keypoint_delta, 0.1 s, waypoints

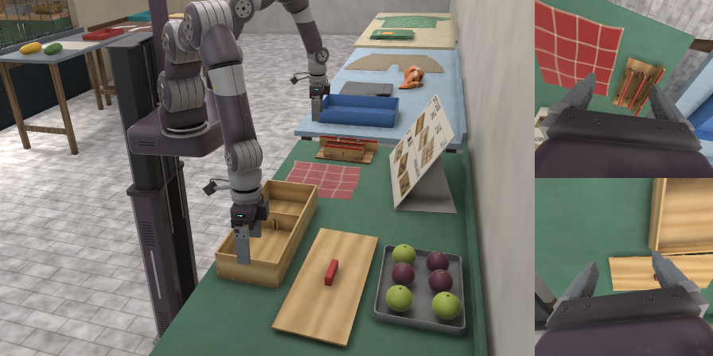R -67 621 882, 0 100 0, 21 0 98, 94. L 164 610 1715, 0 100 0, 21 0 98, 94. Base. Camera 809, -2 46 89, 100 4 0

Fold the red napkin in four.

R497498503500500499500500499 L497500503500500499500500499 B481519431
